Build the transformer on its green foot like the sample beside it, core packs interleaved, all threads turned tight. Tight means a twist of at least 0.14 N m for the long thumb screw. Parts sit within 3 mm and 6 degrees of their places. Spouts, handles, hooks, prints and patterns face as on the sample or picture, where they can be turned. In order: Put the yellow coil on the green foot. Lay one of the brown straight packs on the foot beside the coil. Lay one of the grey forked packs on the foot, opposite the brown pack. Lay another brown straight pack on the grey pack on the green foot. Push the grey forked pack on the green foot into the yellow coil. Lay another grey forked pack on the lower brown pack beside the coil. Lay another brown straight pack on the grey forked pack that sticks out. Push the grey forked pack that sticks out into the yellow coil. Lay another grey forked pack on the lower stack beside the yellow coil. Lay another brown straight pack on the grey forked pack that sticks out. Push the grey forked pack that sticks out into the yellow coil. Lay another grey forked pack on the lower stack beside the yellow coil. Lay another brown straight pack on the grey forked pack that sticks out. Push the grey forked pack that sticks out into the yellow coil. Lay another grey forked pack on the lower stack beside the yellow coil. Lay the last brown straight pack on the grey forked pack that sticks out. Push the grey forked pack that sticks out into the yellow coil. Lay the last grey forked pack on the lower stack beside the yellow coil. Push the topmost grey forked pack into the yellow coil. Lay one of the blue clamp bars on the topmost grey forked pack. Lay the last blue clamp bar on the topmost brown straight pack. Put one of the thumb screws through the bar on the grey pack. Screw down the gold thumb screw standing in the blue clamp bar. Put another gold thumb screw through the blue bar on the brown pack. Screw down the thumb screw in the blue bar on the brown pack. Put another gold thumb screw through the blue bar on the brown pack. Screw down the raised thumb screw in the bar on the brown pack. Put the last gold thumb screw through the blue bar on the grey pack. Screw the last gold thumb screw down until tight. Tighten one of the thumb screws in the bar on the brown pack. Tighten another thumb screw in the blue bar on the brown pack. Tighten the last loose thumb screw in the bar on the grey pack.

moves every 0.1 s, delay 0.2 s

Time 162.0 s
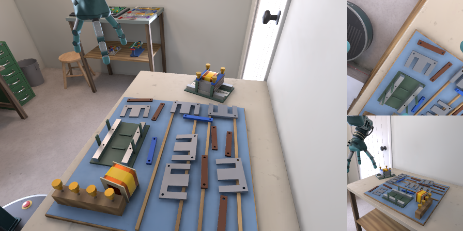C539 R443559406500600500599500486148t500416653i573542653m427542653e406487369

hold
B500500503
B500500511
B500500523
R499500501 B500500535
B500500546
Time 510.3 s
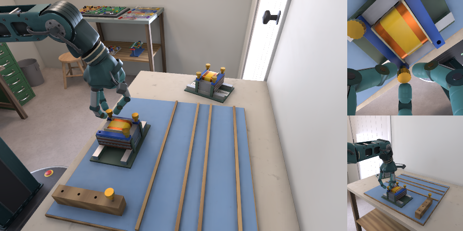C539 R451587365486599498402486484024t500479652i518510652m482510652e377520367

R501500500500495500500t500496500i503502500m497502500
R501500501500486500500
R500500501500468500500t500497500
R499499501500451500500
R500499501500442500500
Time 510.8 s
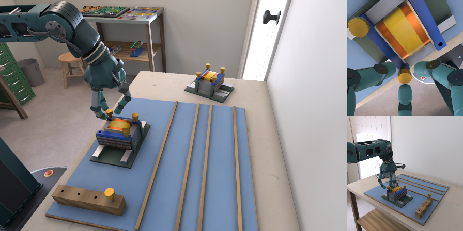C539 R452587365486599497404486475029t500476652i520512652m480511652e377520366

R500499500500438500500t500502500i498499500m501499500
R500500500500437500500t500503499i496498499m503498499
R500500500501437500500t500510496i488493494m512493495
R500500500501437500500t500501500i499500500m500500501
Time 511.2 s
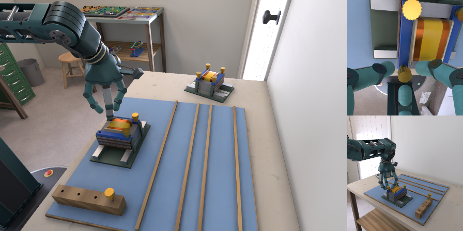C539 R451587365492599487448485416031t500476652i521512652m479512652e382517364

R499499499500438500500t500506498i493496497m507496497
R499499500500438501500t500506498i492495497m507496497
R499500500500437501500t500498501i503502502m497502501
R500500500500437501500t500495502i506503503m494504503
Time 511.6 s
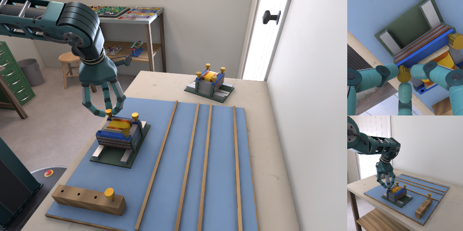C539 R451587365505599486533485407019t500481651i515509650m484509651e391510363

R499499499500437500500t500494502i507504503m493504503
R500499500500438500500t500497501i504502501m497502502
R500499500500438501500t500500501i501500500
R501499500500437501500t500501500
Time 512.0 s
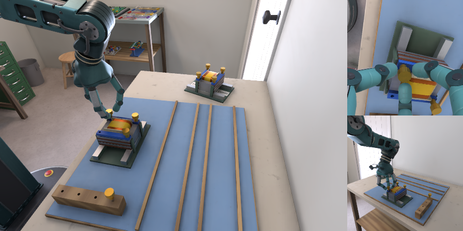C539 R451587365513599493589486457023t500479652i517510652m483510651e399502365

R500500499500437500500
R500501499500437500500
R500500500499438500500
R501500500499438500500
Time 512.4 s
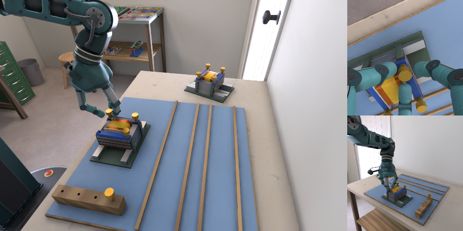C539 R451587365512599508584486552027t500479653i519511652m481511653e398504369

R500500500500438500500
R500500500500437500500
R500500500500437500500
R500500500500437500500
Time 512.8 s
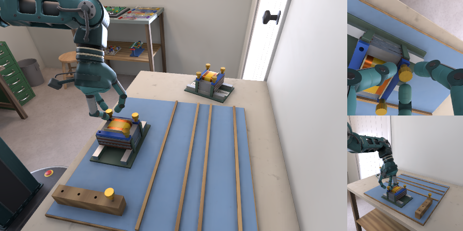C539 R452587365502599514513486598027t500479652i519511652m481511653e389512371

R500501500500438500500t500502500i498499500m503498500
R500502501500439500500t500505500i496498500m505497500
R501501501500441499500i496498500m505497500
R501501499500459499500t500504500i496498500
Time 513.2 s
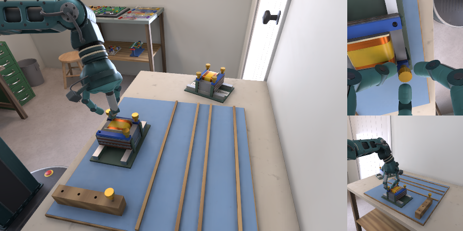C539 R451587365489599510431485571026t500479652i519511652m481511653e380518370

R501500499500482499500t500504498i494497497m507496496
Rt500510495i487493493m514492492
Rt500512494i484491491m517490490
R500500499500502500500t500507497i490494495m512493494
